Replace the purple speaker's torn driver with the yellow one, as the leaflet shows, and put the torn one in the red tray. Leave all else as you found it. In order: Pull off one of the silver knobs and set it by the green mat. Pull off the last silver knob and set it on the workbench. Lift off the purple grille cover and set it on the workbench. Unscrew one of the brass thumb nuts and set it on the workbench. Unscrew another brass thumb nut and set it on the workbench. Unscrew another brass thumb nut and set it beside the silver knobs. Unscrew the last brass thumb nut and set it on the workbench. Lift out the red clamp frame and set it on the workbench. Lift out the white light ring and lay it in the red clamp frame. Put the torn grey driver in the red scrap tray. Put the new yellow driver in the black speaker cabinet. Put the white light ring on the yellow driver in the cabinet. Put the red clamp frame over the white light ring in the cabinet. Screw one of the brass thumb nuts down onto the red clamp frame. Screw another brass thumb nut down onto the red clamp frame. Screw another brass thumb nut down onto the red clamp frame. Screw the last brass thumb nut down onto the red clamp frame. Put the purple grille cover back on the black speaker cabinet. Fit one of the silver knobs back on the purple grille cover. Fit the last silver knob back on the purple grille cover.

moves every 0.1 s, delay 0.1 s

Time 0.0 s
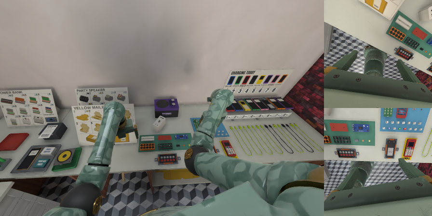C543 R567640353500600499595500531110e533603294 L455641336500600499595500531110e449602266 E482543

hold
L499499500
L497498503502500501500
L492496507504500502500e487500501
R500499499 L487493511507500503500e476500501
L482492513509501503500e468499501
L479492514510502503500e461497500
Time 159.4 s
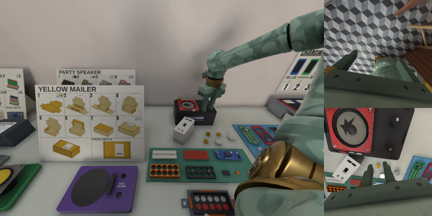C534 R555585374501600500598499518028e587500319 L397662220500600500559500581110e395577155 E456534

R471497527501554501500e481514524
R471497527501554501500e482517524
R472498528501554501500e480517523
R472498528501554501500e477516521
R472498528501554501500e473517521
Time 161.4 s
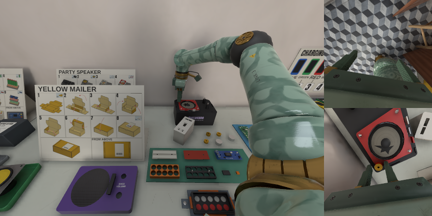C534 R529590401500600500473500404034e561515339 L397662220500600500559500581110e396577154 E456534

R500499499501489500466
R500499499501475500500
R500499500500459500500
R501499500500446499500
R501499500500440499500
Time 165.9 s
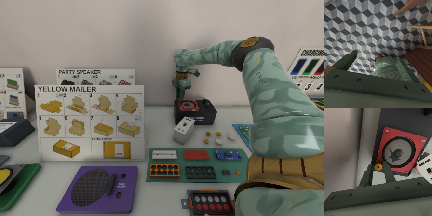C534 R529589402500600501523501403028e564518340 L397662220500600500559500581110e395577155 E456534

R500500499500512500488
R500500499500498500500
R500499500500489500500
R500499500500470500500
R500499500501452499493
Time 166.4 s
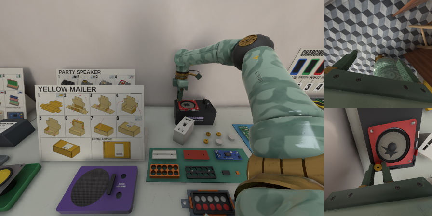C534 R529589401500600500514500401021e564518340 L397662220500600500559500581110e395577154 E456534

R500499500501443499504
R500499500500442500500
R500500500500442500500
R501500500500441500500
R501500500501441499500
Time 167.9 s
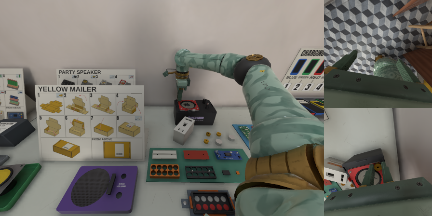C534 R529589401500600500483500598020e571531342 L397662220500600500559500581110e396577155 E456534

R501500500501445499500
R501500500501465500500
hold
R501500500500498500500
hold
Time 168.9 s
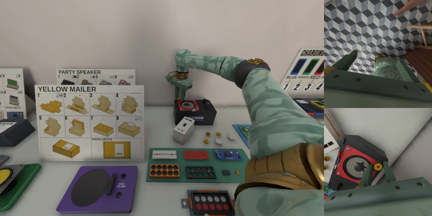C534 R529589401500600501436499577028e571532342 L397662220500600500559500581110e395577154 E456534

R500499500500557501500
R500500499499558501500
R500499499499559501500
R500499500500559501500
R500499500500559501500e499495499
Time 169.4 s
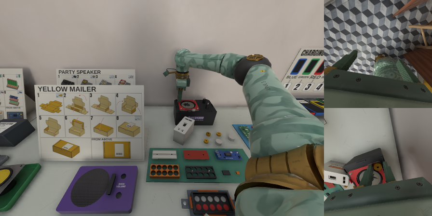C534 R529589401500600501534499594028e570528342 L397662220500600500559500581110e396576154 E456534

R500499499499558501500
R501499499499559501500
R500499500500559501500
R501499500500558500500
R500499499499558501500e496492499
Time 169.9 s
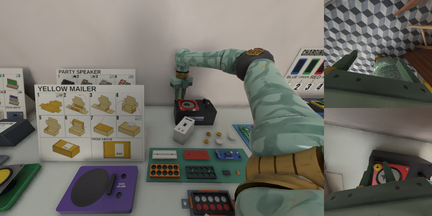C534 R529589401500600501599500516028e568524341 L397662220500600500559500581110e395576154 E456534

R500499500499559501500
R501500500500559501500
R501500500500559501500
R500499499500559501500e495492499
R500499499500558501500
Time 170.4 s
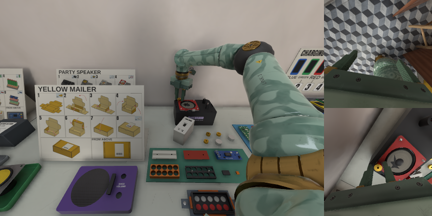C534 R529589402500600501561501421028e566520340 L397662220500600500559500581110e395577155 E456534

R500499499499554501500
R500499500500534500500
R501499500500513500488
R501500500500498500500
R501500500500489500500
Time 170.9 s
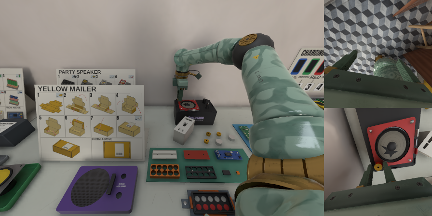C534 R529589401500600501503501400028e564517340 L397662220500600500559500581110e396576154 E456534

R500500499500470500500
R500499499500452500500
R501499500501444499500
R500499500501442499500
R500499500500441499500
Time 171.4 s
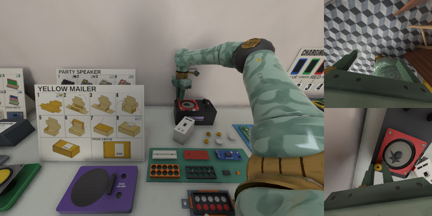C534 R529589401500600501568501427021e567521340 L398662220500600500559500581110e396576154 E456534

R500499500500442499493
R501499499501441500500
R501500499501441500500
R501500499500441499500
R501500499500442499500e503510502
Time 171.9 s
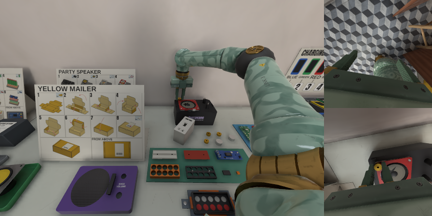C534 R529589401499600501597501525021e569525341 L397662220500600500559500581110e396576154 E456534

R501500499500442499500
R501500500501441499500
R501500500501441499500
R501500500501441499500
R501500500501441499500e503509501 Le500500501
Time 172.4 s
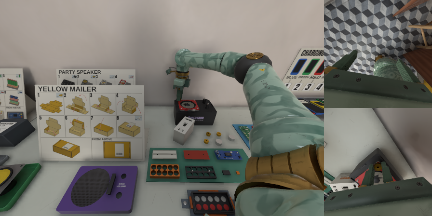C534 R529589401499600500525500597021e570529342 L397662220500600500559500581110e396576154 E456534

R501500500502441499500
R501500500502441499500
R501500500501445499500
R501500500501465499500
hold
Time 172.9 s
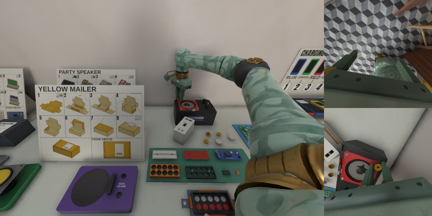C534 R529589401500600500431500572021e571532342 L397662220500600500559500581110e396577155 E456534

R501500500500498500500
hold
hold
R501500500500505500510
R501500500500512500507
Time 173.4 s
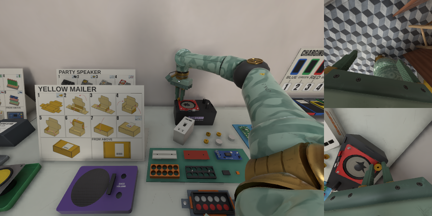C534 R529589401500600500427500569021e571532342 L397662220500600500559500581110e396577155 E456534

R501500500500530500500e500501500
R500499500500548500500
R500499500500557501500
R499498499500558501500
R500499499499558501500
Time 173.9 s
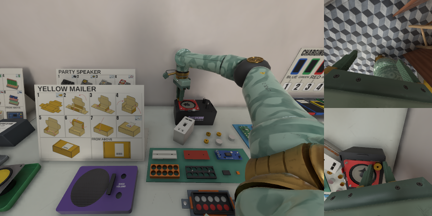C534 R529589401500600501491499600028e571530342 L397662220500600500559500581110e396576154 E456534

R500499500499559501500
R500500500500559501500e499494499
R500499499500559500500
R501499499499559501500
R501499500500559501500e499495499
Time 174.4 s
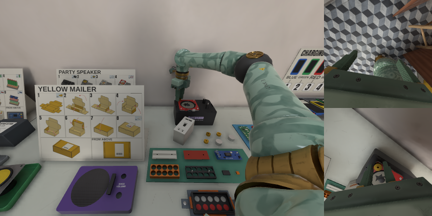C534 R529589401500600501583499556028e569526341 L397662220500600500559500581110e395577155 E456534

R501500500500559501500
R500500499499559501500
R500499499499558501500
R500499500500559501500
R500499500500558501500
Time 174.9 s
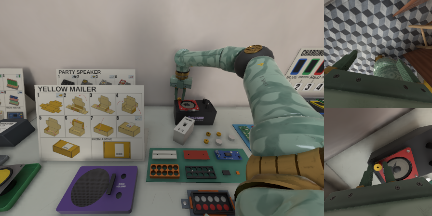C534 R529589401500600501588500453028e567522341 L397662220500600500559500581110e396576154 E456534

R501499499499559501500
R500499499499559501500
R500499500500555500500
R500499500500534500500e497496499
R500499500500512500488
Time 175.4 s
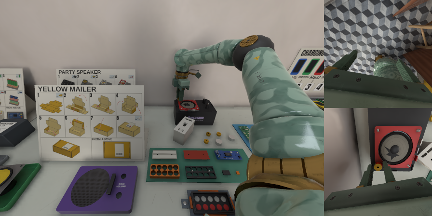C534 R529589401500600501507501400028e563517340 L397662220500600500559500581110e396576154 E456534

R502500500500498500500
R501500500500489500500
R501500500500471500500
R501500500501452500493
R501500500501442499500
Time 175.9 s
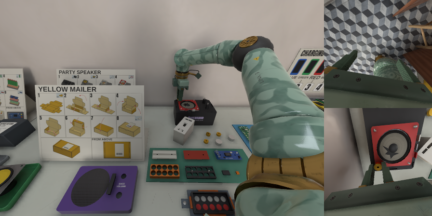C534 R529589401500600500531500405021e565519340 L397662220500600500559500581110e396577155 E456534

R501500500501442499500
R500500500500442499500
R500500500500441499500
R501500500500441499500
R501500500501441499500
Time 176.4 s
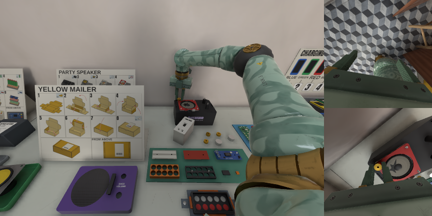C534 R529589402500600500598500482021e568524341 L397662220500600500559500581110e395577155 E456534

R501500499501441499500e505510502
R501500499500442499500
R501500499500441499500
R501500500501441499500
R501500500501441499500
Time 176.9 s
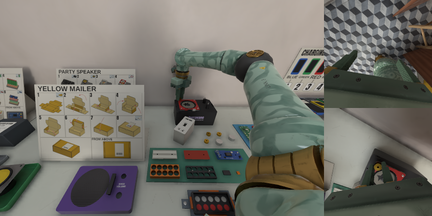C534 R529589401499600500563500578021e570528341 L398662220500600500559500581110e396576154 E456534

R501500500501442499500e503509502
R501501500501442499500
R501501500501441499500
R501501500501441499500
R501501500501445499500
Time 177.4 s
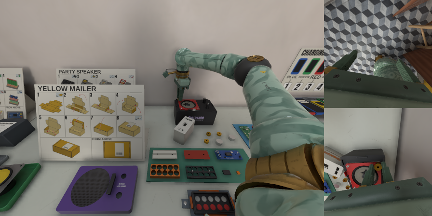C534 R529588401500600500462500593021e571531342 L398662220500600500559500581110e396576154 E456534

R501501500501465500500
R501501500501486500500
R501501500500498500500
hold
hold
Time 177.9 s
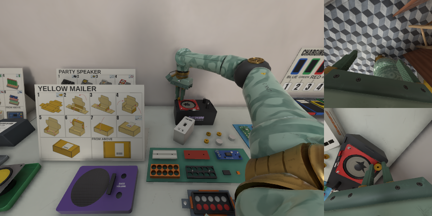C534 R529588401500600500427499569021e571532342 L398662220500600500559500581110e396576154 E456534

R501500500500500500500
hold
hold
hold
R501500500500505500510
R501500500500512500507
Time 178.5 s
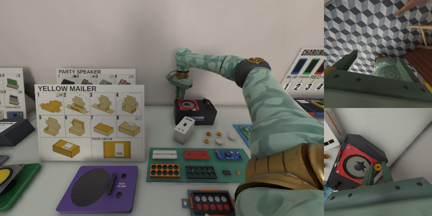C534 R529588401499600500427499568021e571532342 L398662220500600500559500581110e396576154 E456534

R500500500500531500500
R499499499500548500500
R499499499500557501500
R500499499500559501500e500495499
R501499500499559501500
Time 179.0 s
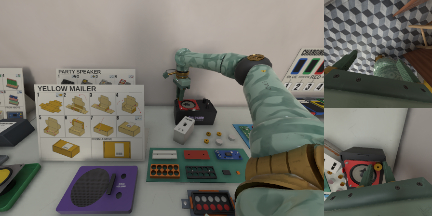C534 R529589401500600501491499600028e571529342 L398662220500600500559500581110e396576154 E456534

R501499500499559501500
R500499500499559501500
R500499499500558500500
R500500499500559500500
R500499499500559501500e497494500
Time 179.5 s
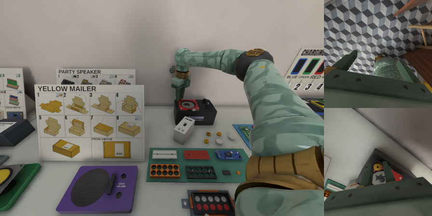C534 R529589401500600501583499555028e569524341 L398662220500600500559500581110e395576154 E456534

R501499500499558501500
R501500500499558501500
R500499500500559501500
R500499499500559501500
R500499499500558501500
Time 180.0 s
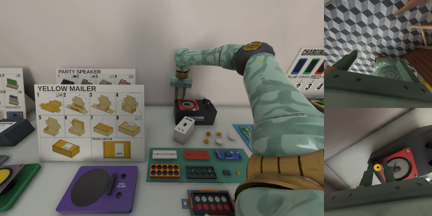C534 R529588401500600501588500453028e566520340 L398662220500600500559500581110e396576154 E456534

R500500500500558501500e497495499
R500499500500558501500
R501500500499555501500e495495499
R501499499500535500500
R500499499500513500488
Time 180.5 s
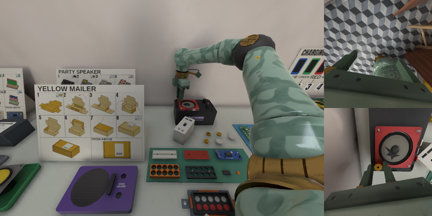C534 R529589401500600500507500400028e564516339 L398662220500600500559500581110e395576154 E456534

R500499500500498500500
R500500500500489500500
R500500500500471500500
R500500500500452500493
R500500500501443499500
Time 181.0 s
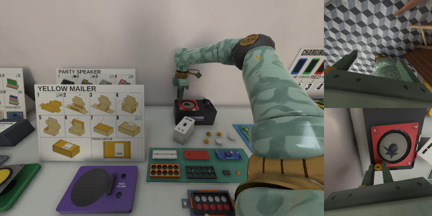C534 R529588401500600500531500405021e565518340 L398662220500600500559500581110e395576154 E456534

R500500499501441499500
R500500499500441500500
R500500499500441500500
R501500499500442499500
R501500499500442499500e506513502
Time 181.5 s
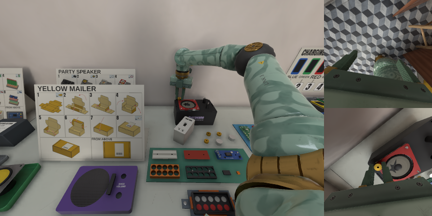C534 R529588401500600501598501482021e568523341 L398662220500600500559500581110e395576154 E456534

R501500499500442499500
R501500499500441499500
R501500499501441499500
R501500499501441499500
R501500499501441499500
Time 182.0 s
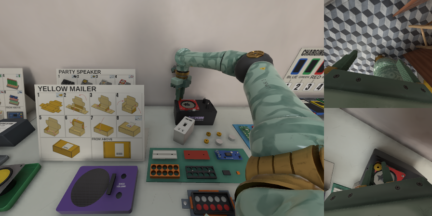C534 R529589401499600501563500578021e571528341 L398662220500600500559500581110e396576154 E456534

R501500499500442498500
R501500500501442498500e501508502
R501500500501441499500
R501500500501441499500
R501500500501446499500
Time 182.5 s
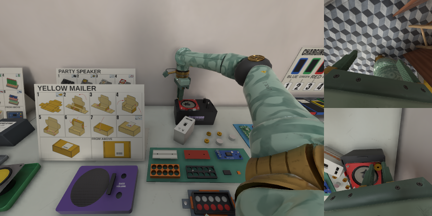C534 R529588401500600500462500592021e571531342 L398661220500600500559500581110e396576154 E456534

R501500500501466500500
R501500500500487500500
hold
hold
R501500500500504500510
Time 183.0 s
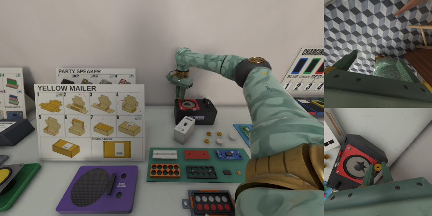C534 R529588401500600501427499569021e571532342 L398661220500600500559500581110e396576154 E456534

R501500500500511500507
R500500500500530500500e499500499
R499499499500548500500
R500499499500558501500
R500499500500559501500
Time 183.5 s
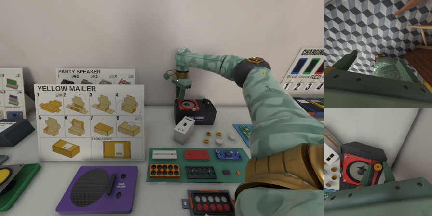C534 R529588401500600501470499595028e571531342 L398662220500600500559500581110e395576154 E456534

R500499500499559501500
R501499500499559501500e498494499
R501499499500558501500
R500499499500558501500
R500499500499559501500e497494499
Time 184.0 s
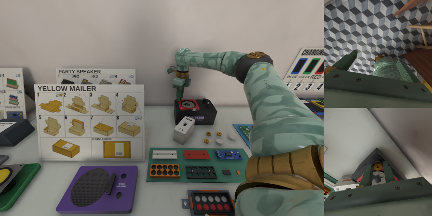C534 R529588401500600501569499572028e570526341 L398661220500600500559500581110e395576154 E456534

R500499500499559501500
R501500500499559500500
R500499499500559501500
R501499499500559501500
R500499499500558501500e496493500
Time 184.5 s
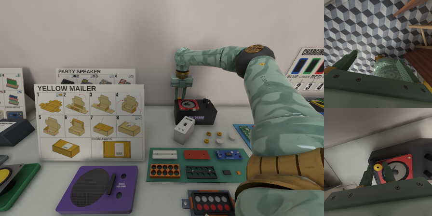C534 R529588401500600501596501473028e568522340 L398661220500600500559500581110e396576154 E456534

R500499500499559501500
R500500500499559501500
R500499500500559501500
R500499499500555500500
R501499499500535500500
